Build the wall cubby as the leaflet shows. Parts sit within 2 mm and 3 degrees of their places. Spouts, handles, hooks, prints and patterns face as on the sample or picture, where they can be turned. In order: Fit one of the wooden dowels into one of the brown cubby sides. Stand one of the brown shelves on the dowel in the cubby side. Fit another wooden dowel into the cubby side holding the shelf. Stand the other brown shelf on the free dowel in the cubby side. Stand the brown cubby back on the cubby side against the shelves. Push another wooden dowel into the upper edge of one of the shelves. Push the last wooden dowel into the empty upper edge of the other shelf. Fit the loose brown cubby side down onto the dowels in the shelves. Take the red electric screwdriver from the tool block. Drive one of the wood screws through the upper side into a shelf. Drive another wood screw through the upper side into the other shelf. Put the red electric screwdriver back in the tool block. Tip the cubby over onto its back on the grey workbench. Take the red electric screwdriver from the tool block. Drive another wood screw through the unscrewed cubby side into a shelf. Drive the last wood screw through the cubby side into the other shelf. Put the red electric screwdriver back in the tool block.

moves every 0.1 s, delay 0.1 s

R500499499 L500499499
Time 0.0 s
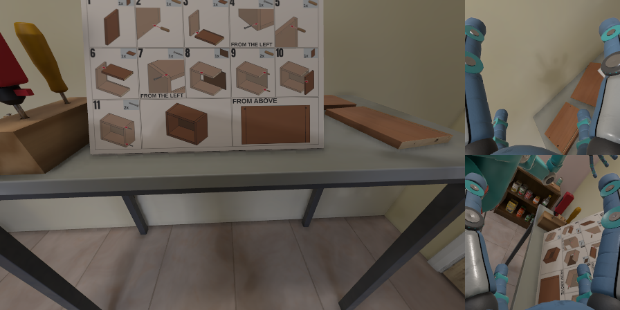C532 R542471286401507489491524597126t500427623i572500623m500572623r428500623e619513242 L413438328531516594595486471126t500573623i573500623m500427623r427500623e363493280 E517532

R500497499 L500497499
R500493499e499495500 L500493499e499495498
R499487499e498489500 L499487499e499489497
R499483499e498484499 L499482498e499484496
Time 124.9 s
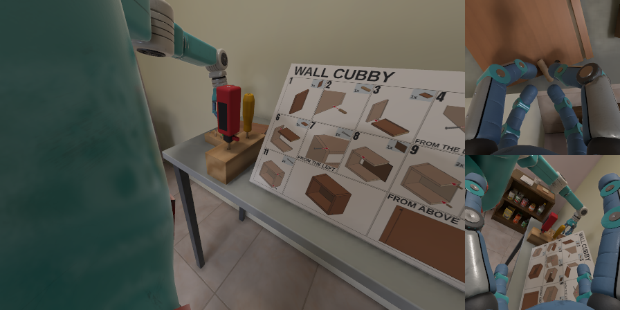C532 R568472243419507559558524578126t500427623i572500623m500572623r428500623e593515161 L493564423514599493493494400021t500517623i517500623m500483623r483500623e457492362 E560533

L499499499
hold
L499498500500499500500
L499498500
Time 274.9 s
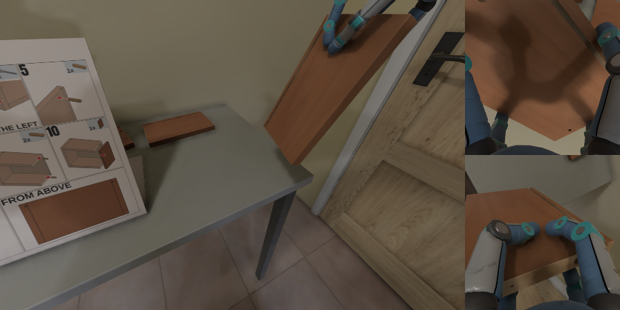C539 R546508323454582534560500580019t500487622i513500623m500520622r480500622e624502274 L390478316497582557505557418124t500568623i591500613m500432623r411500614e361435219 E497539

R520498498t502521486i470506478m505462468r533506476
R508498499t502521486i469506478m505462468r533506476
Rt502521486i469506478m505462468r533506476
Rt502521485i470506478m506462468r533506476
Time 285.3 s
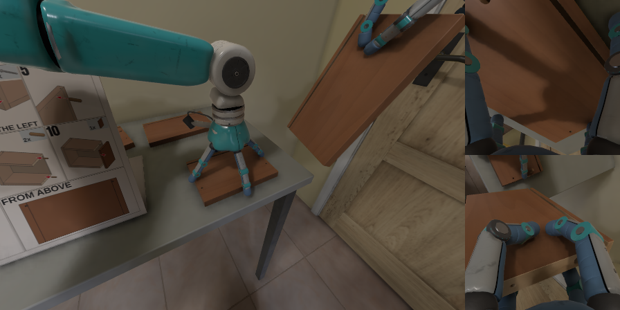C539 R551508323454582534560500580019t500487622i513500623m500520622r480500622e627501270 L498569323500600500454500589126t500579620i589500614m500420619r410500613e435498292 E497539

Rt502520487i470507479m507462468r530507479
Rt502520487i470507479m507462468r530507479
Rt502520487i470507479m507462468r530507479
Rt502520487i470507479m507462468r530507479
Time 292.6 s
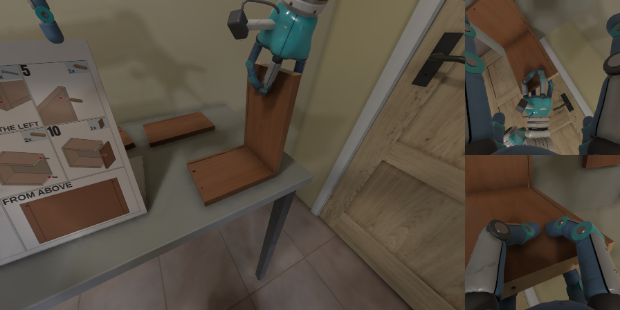C539 R516526335481591536533471590019t500487621i514500622m500520622r480500622e592499295 L463494321542582539432500573126t500578620i585500618m500422620r416500618e376468275 E497539

R500499498
hold
R500499499
hold
Rt500514492i478500486m500478488r522500488
R500498499500500500500t500501499i498500499m500498499r502500499
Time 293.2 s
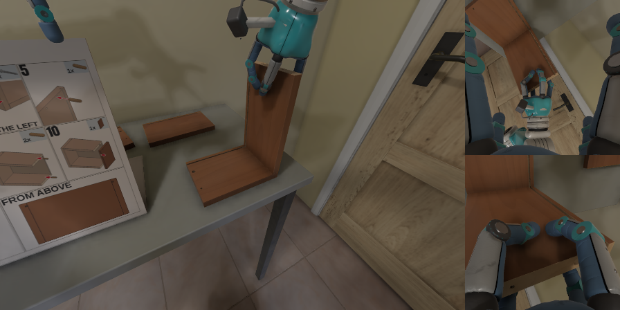C539 R516526335481591536533471590023t500485622i515500623m500522622r478500622e592499296 L463494321542582539432500573126t500578620i585500618m500422620r416500618e376468275 E497539

Rt500499500i501500500m500501500r499500500
Rt500498500i503500500m500502500r498500500
Rt500497500i504500500m500503500r497500500
Rt500491500i511500500m500507500r493500500
Rt500487500i514500500m500511500r490500500
Rt500489501i511500501m500508501
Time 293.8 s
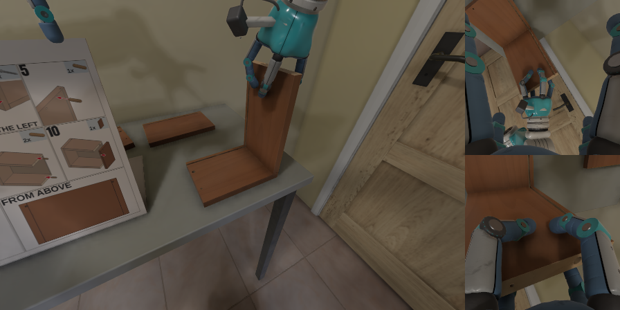C539 R516526335481591536533471590036t500477622i523500623m500527622r473500622e592499296 L463494321542582539432500573126t500578620i585500618m500422620r416500618e376468275 E497539

Rt500494501i505500501m500502501r498500501
R500500499t500499501m500498501r502500501
Rm500497500
hold
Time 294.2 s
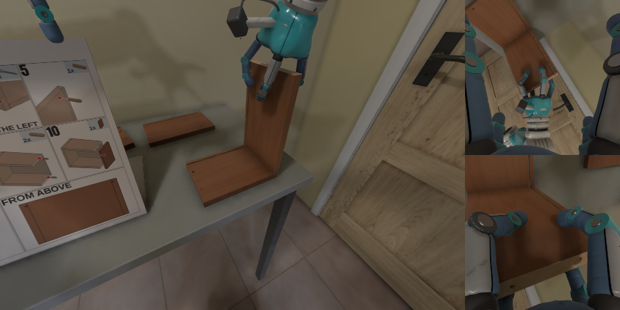C539 R516526335481591536533471590043t500472623i528500624m500529623r472500623e592499295 L463494321542582539432500573126t500578620i585500618m500422620r416500618e376468275 E497539

hold
E502499
E515496
E540489
E573480
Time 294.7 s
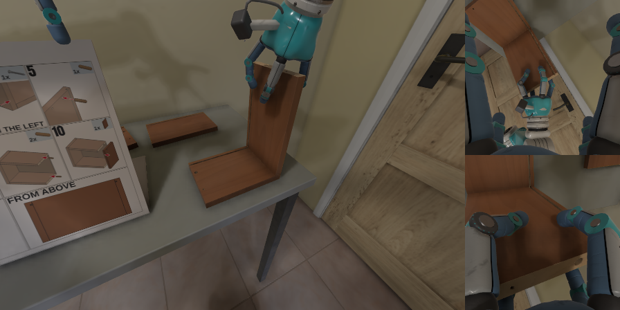C538 R522527334483591537538472588043t500472623i528500624m500529623r472500623e595499290 L469494323544582536436500577126t500578620i585500618m500422620r416500618e379468282 E500538

E605471
E629464
E641461
E641461
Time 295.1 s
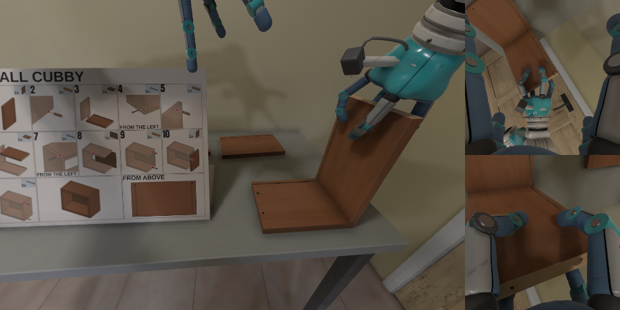C528 R575530304506591540580472553043t500472623i528500624m500529623r472500623e612502227 L524497324557582506489500599126t500578620i585500618m500422620r416500618e427471339 E533529

E628465
E603472
E568482
hold
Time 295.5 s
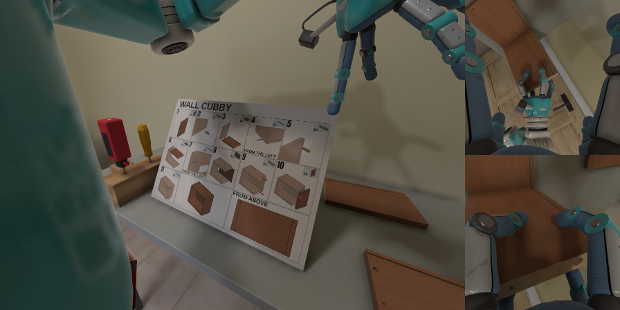C522 R598532268521591535594471517043t500472623i528500624m500529623r472500623e601505182 L559499306554582484529500596126t500578620i585500618m500422620r416500618e475474359 E557522

hold
hold
hold
hold
hold
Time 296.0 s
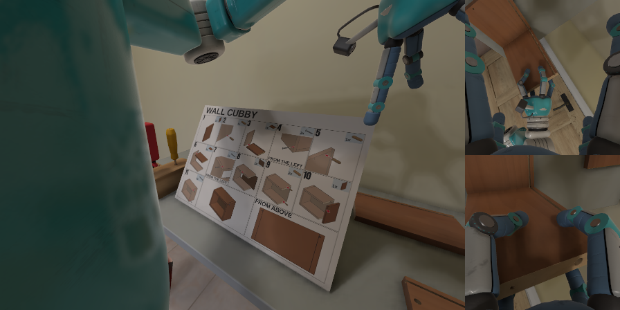C521 R600532263523591533595471512043t500472623i528500624m500529623r472500623e599505177 L563500303554582481534500594126t500578620i585500618m500422620r416500618e482474360 E560522

hold
Lt500500501i501500500r501500501
Lt500498501i497500502m500501501r504500502
Lt500496502i492500504m500503502r507500504
Lt500495502i489500505m500504502r509500504
Lm500504502r508500504
Li495500502r505500502
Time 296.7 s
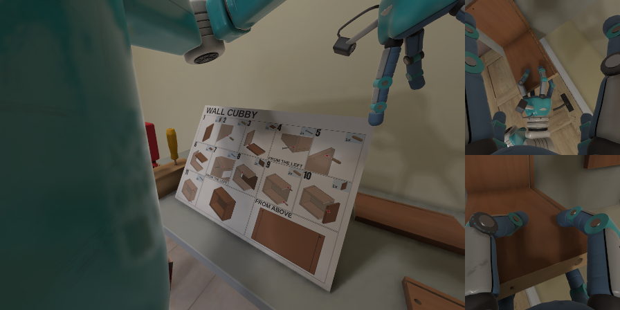C521 R600532263523591533595471512043t500472623i528500624m500529623r472500623e599505177 L563500303554582481534500594126t500574622i576500622m500425622r424500622e482474360 E560522

hold
hold
R499497499 L498499501499499500500t500499500i498500500m500502500r501500500
R496487495 L489499507499495501500t500491500i490500500m500510500r509500500
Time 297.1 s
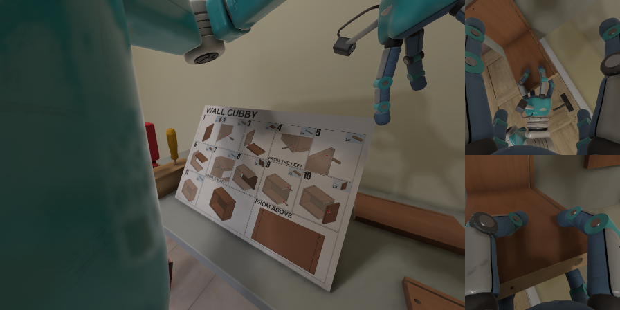C521 R600532262523591533595472512043t500472623i528500624m500529623r472500623e599505177 L563500303554582481534500594126t500572623i573500623m500427623r427500623e482474360 E560522

R493476491 L478498514498491502500t500488500i488500500m500513500r512500500
R491469489 L468498520497487504500t500489500i489500500m500512500r511500500
R491467488 L462498525496484505500t500492500i490500500m500511500r511500500
R493467487501500499500e507480494 L460498527496483505500t500494500i489500500m500512500r511500500
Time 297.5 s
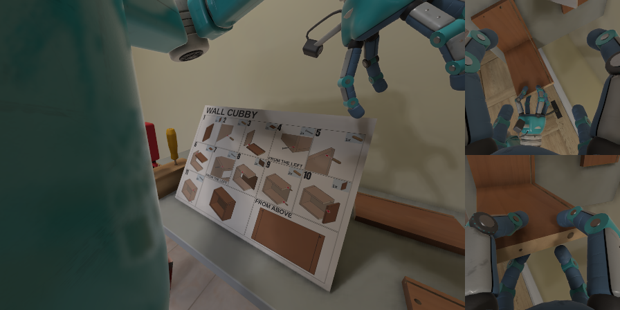C521 R597521258523591534595471512043t500472623i528500624m500529623r472500623e601500176 L551500312552584487516506599104t500559623i559500624m500442623r441500623e468471363 E560522

R497470484502500499500e509473486 L460499527496483505500t500495500i489500500m500512500r511500500
R511483476506500496500e507485465 L460499526496483505500t500495500i490500500m500512500r511500500
R524497470509499493500 L460498527496483505500t500494500i489500500m500512500r511500500
R525504472509499493500 L461498527496483505500t500492500i489500500m500512500r511500500
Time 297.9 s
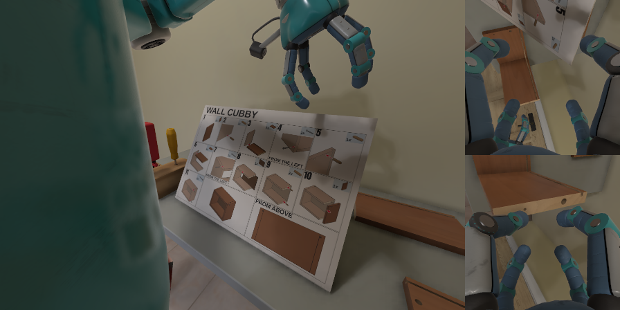C521 R603514247530586542592463509043t500472623i528500624m500529623r472500623e603494163 L531499326548588496486512598081t500552623i545500624m500457623r455500623e445464362 E560522

R519503479507499495500 L460498527496483505500t500491500i489500500m500512500r512500500
R510501490504500497500 L460498528496482505500t500491500i488500500m500512500r512500500
L460498528496483506500t500492500i487500500m500512500r512500500
L460499528496483506500t500489500i487500500m500512500r513500500
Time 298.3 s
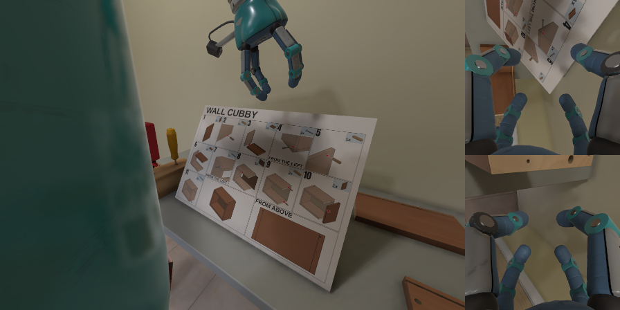C521 R607514243533582547591459507043t500472623i528500624m500529623r472500623e602496153 L514499338540591502459516590057t500541623i532500624m500471623r468500624e423450351 E560522

L460499528497483505500t500488500i487500500m500513500r513500500e465468462
L460498528497483505500t500488500m500506500r512500500
L460498528496483505500t500487499i493500499m500506499r507500499
L460499528496482505500t500487499i495500499r505500499
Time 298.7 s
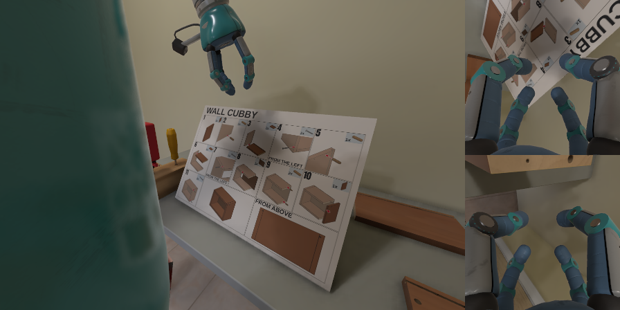C521 R607514244533582547591459507043t500472623i528500624m500529623r472500623e602496153 L499499349534594506439517578036t500528623i522500624m500479623r480500624e410438335 E560522

L460499528496482505500t500496498i492500497m500508497r507500497
L460499527496483506500t500490495i480500490m500520490r519500490
L460499528496483506500t500498500i499500500m500500501r501500500
L460499528496483505500t500491498i491500496m500508496r509500496
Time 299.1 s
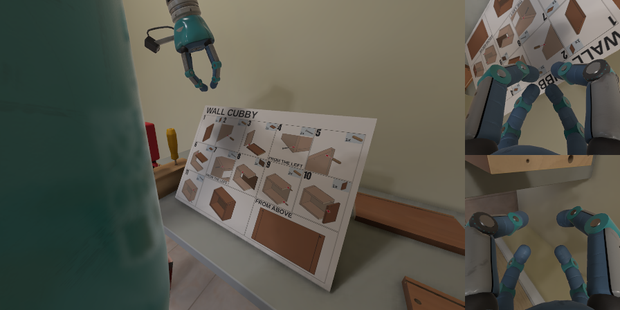C521 R607514244533582547591459507043t500472623i528500624m500529623r472500623e602496153 L481499361524597507420516558013t500517620i509500618m500491618r491500618e405433325 E560522

L460499528496483505500t500486494i485500491m500514491r515500491
L460499528497483506500t500503501i505500502m500495502r495500502
L460499528497482506500t500506504i511500505m500489505r488500505
R500499499 L460499527496482505500
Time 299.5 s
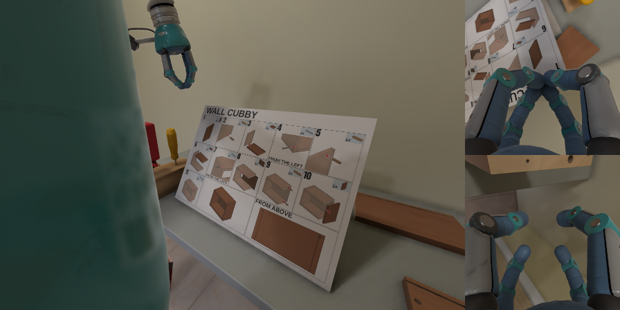C521 R607514244533582547591459507043t500472623i528500624m500529623r472500623e602496153 L464500373515599507407511534014t500516621i511500620m500488621r489500620e404431322 E560522

L461499527496483505500
L460499528496483505500
L461501528496483506500
L462509527496483506500
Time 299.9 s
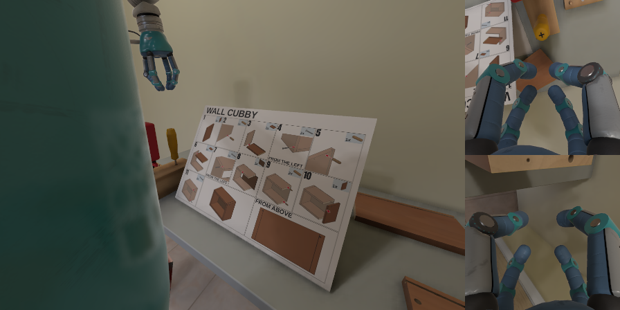C521 R607514243533582547591459507043t500472623i528500624m500529623r472500623e602496153 L447500386506600503400506508023t500518623i517500623m500482623r482500623e406431324 E560522

L465519525497484505500
L474533518498489503500
L485544510499494502500
L494550504
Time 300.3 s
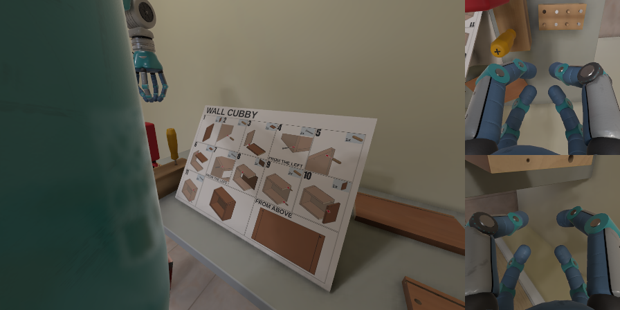C521 R607514243533582547591459507043t500472623i528500624m500529623r472500623e602496153 L435514394500600500400500490023t500518623i518500623m500482623r482500623e408435331 E560522

L498551501
L500551500
L500552500
L500551500
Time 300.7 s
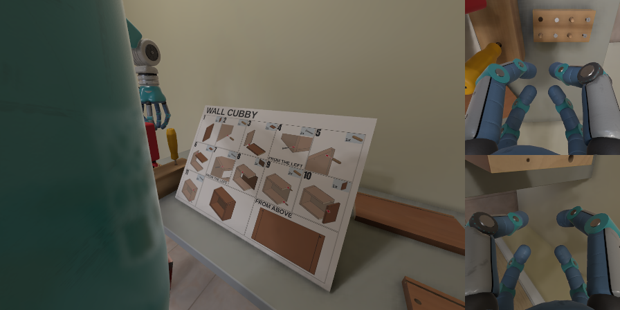C521 R607514243533582547591459507043t500472623i528500624m500529623r472500623e602496153 L435537394500600500401500490023t500518623i518500623m500482623r482500623e411442339 E560522

L500548500
L500539500
L499527500
L499513499
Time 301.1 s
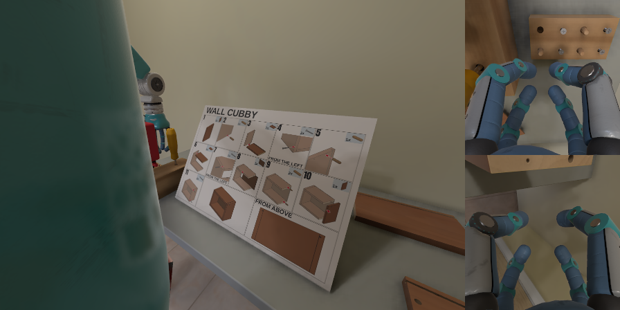C521 R607514243533582547591459507043t500472623i528500624m500529623r472500623e602496153 L435554394500600500401500490023t500518623i518500623m500482623r482500623e415450346 E560522

L500503499
hold
hold
hold
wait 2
